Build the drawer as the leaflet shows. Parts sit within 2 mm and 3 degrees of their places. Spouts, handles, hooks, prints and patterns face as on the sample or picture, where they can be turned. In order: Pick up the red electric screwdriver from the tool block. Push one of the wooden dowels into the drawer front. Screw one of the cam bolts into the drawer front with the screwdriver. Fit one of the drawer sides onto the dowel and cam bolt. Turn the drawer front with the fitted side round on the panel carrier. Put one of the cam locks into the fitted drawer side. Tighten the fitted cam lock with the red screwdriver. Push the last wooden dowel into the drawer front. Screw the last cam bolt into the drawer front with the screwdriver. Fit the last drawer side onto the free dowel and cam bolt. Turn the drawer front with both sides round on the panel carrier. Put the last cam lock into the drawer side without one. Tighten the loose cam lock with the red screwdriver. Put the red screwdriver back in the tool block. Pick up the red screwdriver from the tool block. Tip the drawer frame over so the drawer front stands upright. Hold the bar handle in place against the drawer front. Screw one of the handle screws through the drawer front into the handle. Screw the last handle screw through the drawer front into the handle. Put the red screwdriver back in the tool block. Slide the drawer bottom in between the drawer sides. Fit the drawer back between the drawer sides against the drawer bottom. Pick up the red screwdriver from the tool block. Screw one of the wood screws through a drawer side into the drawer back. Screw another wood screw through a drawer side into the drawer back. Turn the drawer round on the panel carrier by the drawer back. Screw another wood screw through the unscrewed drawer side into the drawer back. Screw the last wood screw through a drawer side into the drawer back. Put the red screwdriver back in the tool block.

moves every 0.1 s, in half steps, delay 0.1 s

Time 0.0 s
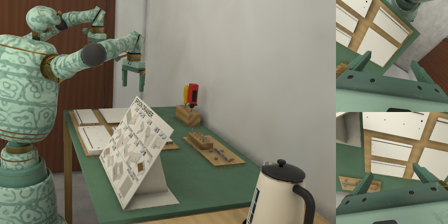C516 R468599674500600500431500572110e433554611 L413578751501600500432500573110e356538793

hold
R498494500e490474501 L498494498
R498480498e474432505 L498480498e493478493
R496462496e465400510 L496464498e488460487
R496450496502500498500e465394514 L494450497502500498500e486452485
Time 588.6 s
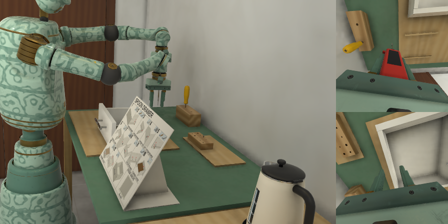C516 R496620682498600497405498468041e446576633 L498599757500600501400500495042e428546776

hold
hold
hold
hold
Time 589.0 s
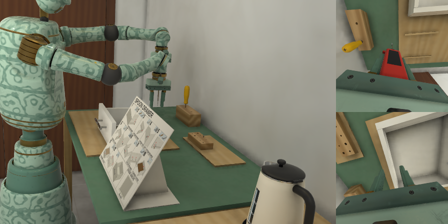C516 R497620682498600498405497468041e447576633 L498599756500600501400500495042e429546775

hold
hold
R500510514502498498500 L492506503492498499500
R503520528504498498500 L485516506484498496500
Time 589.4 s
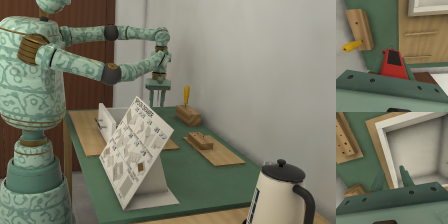C516 R497620682498600498405498468041e446576634 L498599756500600500400500495042e428547777

R503530525 L481526512476496495500
R501530510 L476532513470496495500
R500520500 L473534511466496494500
R498506500 L471534509462494494500
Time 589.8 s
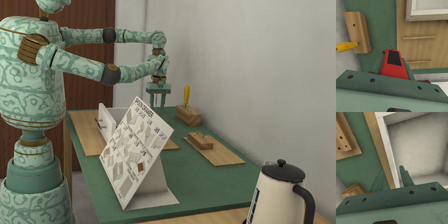C516 R497626686498600499406498467041e445578637 L495605758503599485400502493042e423553786

L471534511462494494500
L471534511463494492500
L473532509461494492500
L473532507460494494500
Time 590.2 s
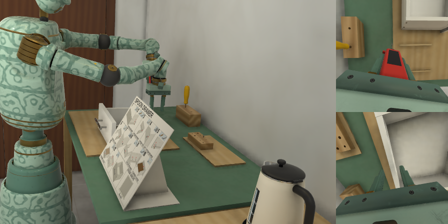C516 R497627686499600499406498467041e445578637 L488613761511589456401505487042e410566801

L473530507460494494500
L473528509463494492500
L473528509463494492500
L471528509462494494500
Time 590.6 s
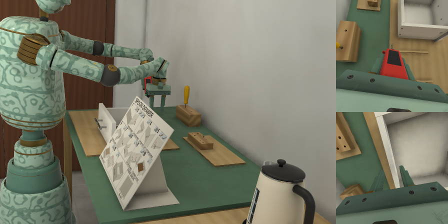C516 R497627686499600499406498467041e445578637 L483620763517573433402506481042e400577806

L473528509462494494500
L473526511463494492500
L473528511463494492500
L472528513463494492500
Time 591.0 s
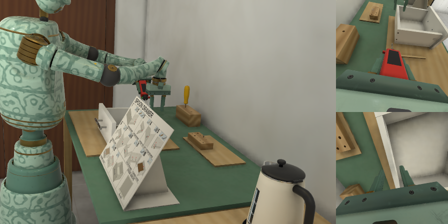C516 R497627686499600499406499467041e445578637 L477626765524550417403505475042e392586808

L470528515462496494500
L470528515462496494500
L472530517462494494500
L472532515465494492500
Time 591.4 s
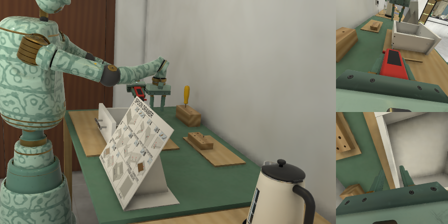C516 R497627686499600499406499467041e445578637 L472632768528527408404503471042e389592806

L482528498471496493500
L492522479478496496500
L504510468488498499500
L508502467
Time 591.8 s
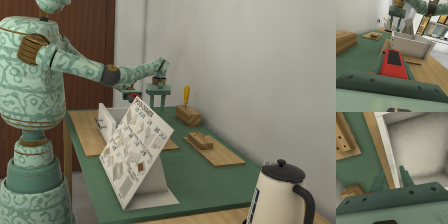C516 R497627686499600499406499467041e445578637 L468639767533504406406500467042e390602798

L507498477
hold
L498496500
hold
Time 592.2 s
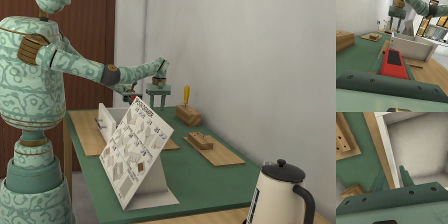C516 R497627686499600499406499467041e445578637 L470639763533503406406500467042e390602798

hold
hold
R498514498
R498530496
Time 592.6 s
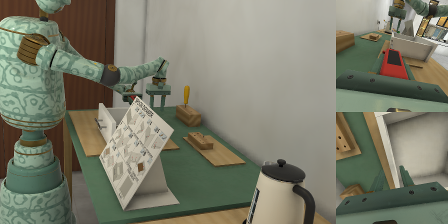C516 R497628686499600499406499467041e445579637 L469639764533503406406500467042e390602798

R498538496
R498538496
R498534498500498500500
R498528498
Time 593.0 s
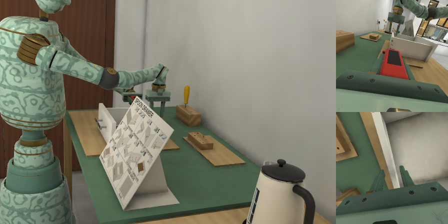C516 R497636686498600499406498467041e444582637 L469639764533503406406500467042e390602798

R498516498
hold
hold
R498498500500500500460
hold
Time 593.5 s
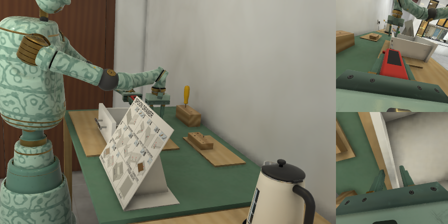C516 R497639685498600499406498466041e443583638 L469639764533503406406500467042e390602798

hold
hold
hold
hold
R498500498 L501492492
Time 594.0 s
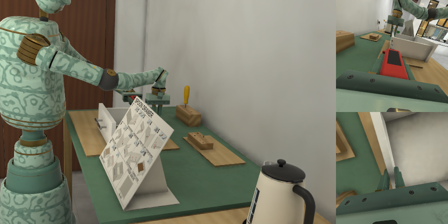C516 R497639686498600499406498466014e443583638 L469639764533503406406500467042e390602798

R498502498 L503488488
L506486487
L503488488498500500500
L501492492
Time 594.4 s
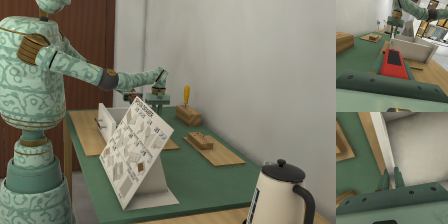C516 R497639686498600499406498466014e443583638 L471637761533503406406500467042e390602798

R498504498
hold
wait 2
L500500498
L503500494
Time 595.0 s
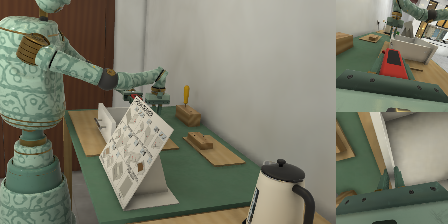C516 R497639686498600499406498466014e443583638 L471637761533502406406499467042e390602798

L503498492
L501498494
L501498494
L501498494
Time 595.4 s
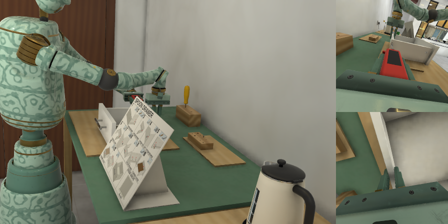C516 R497639686498600499406498466014e443583638 L471637760533503406406499467042e390602798

L501498492
L501498492
L503496492
L503496492
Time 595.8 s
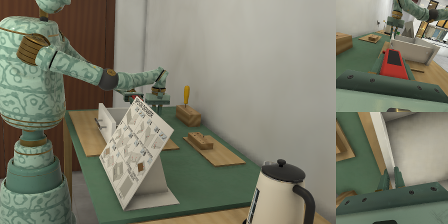C516 R497639686498600499406498466014e443583638 L472637758533502406406499467042e390603797

L503498490
L501500490
L501498490
L501498490
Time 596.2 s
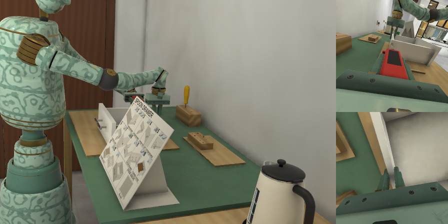C516 R497639686498600499406498466014e443583638 L472637756533503406406500467042e390603797

L503498490
L503498490
R500498500500500500500 L498498500
L498496500
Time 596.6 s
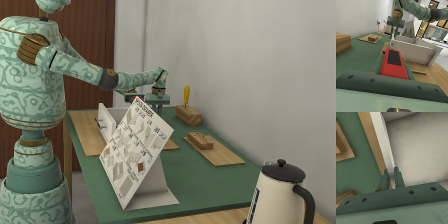C516 R497639686498600499406498467014e443583639 L473637755533503406406499467042e391604797

hold
hold
hold
hold
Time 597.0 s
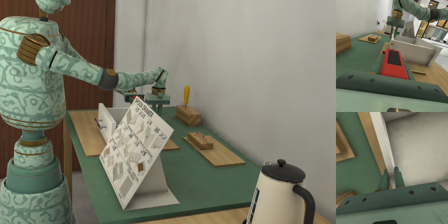C516 R497639686498600499406498467014e443583639 L473637755533503406406499467042e391603797

R498500500 L498498498
R498500504 L500498496
R497500506 L501498494
R495500508 L501498492
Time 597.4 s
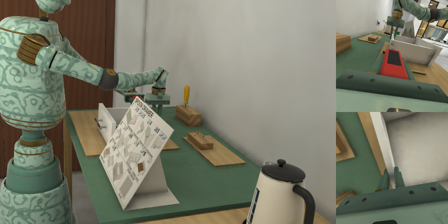C516 R497639686498600499406498467014e443583639 L473637755533503406406499467042e391603797

R495502509 L501498490
R495502511 L503496488
R494502513
L503498488
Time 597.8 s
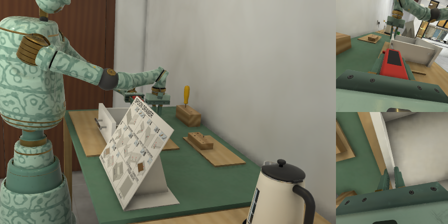C516 R497639686498600499406498467014e443583639 L473637755533503406406499467042e391603797

hold
hold
hold
L504498486
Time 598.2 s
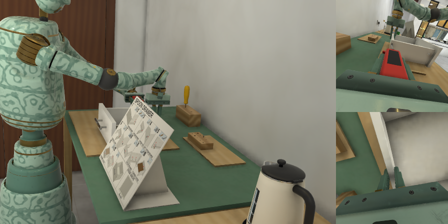C516 R497639686498600499406497467014e443583639 L473637755533503406406499467042e391603797

L504498484
hold
L504498484
L506498483
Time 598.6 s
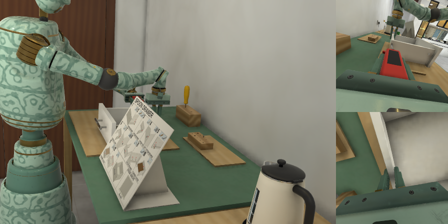C516 R497639686498600499406497467014e443583639 L473637755533503406406499467042e390604797

hold
hold
hold
hold
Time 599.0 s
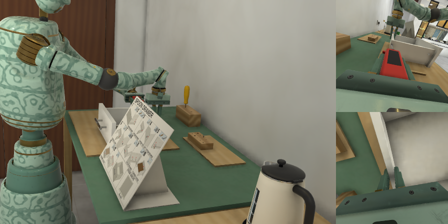C516 R497639686498600499406497467014e443583639 L473637755533503406406499467042e391604796

R492502515 L504498480
R492502517 L504498478
R492502519 L507498477
R492502521 L507498475
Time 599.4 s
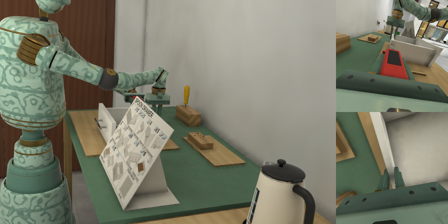C516 R497639686498600499406497467014e443583639 L473637754533503406406499467042e390604796

L507498475
L507498475
hold
L507498475
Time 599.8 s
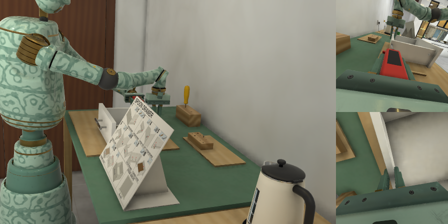C516 R497639686498600498406497467014e443583640 L473637754534503406406499466042e390604796

hold
hold
hold
L507498477
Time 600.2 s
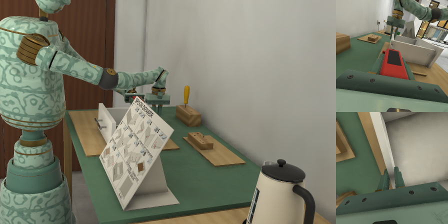C516 R497639686498600498406497467014e443583640 L473637754534503406406499466042e390604796

L509498473
L509498471
L509498469
L510498469
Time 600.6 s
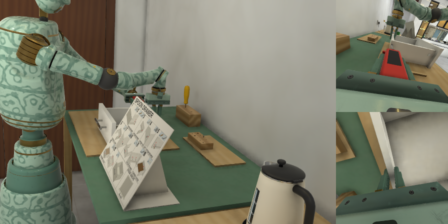C516 R497639686498600498406497467014e443583640 L473637753533503406406498467042e391604796

L510498467
hold
L510498467
hold
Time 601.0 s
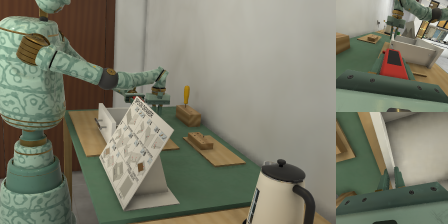C516 R497639686498600498406497467014e443583640 L473637753533503406406498467042e391604796

L510498467
L510498467
L510498467
L510498465
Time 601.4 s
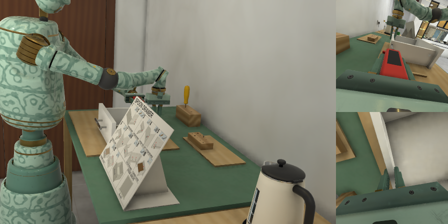C516 R497639685498600498406497467014e443583640 L474637753533503406406498467042e391604796

hold
hold
hold
L510498467
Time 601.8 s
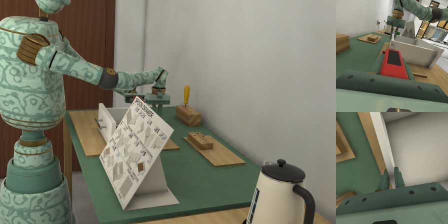C516 R497639685498600497406497467014e443583640 L474637752534503406406498466042e391604796

L510498467
L510498465
hold
hold
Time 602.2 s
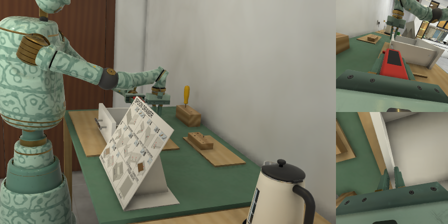C516 R497639685498600497406497467014e443583640 L474637752533502406406498466042e391604795

hold
L510498467
hold
L510498465
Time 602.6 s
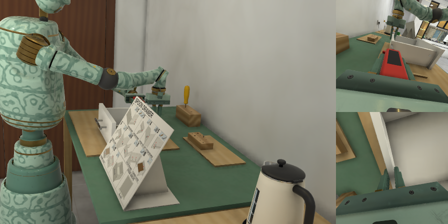C516 R497639685498600497406497467014e443583640 L474637751533502406406498467042e391604795

hold
hold
R489502523
hold
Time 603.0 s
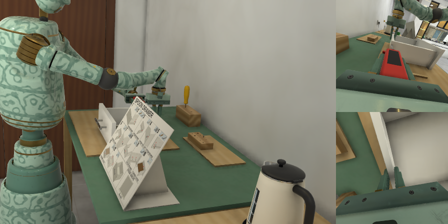C516 R497639685498600497406497467014e443583640 L474637751533502406406498466042e391604795

L508498467
L508498465
hold
L510498467
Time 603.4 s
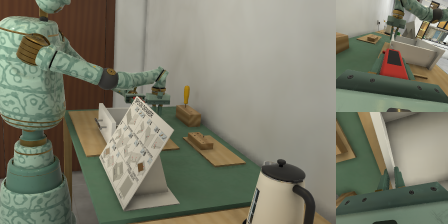C516 R497639685498600497406497467014e443583639 L474637751534502406406497466042e391605795

hold
hold
R492500517 L507498473503502494500
R495498511 L505498476
R497496506504500500500 L502496482
